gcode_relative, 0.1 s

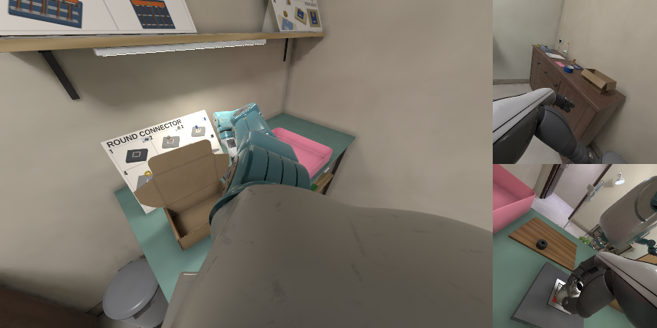R 184 -678 60, 0 1 -100, -46 89 1, 24, tips 14 27 124, 24 66 125, 6 67 125. L 415 194 145, 37 -77 -52, -86 -50 11, 96, tips 15 12 123, 21 -106 124, 4 -106 125. Base. Head -86 39. Camera 86 -85 563, 6 -77 -63, -100 -8 0

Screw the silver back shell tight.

T1 G91 G1 X-0.3 Y-0.1 Z-0.3 A-0.4 B0.0 C-10.3 S9.4
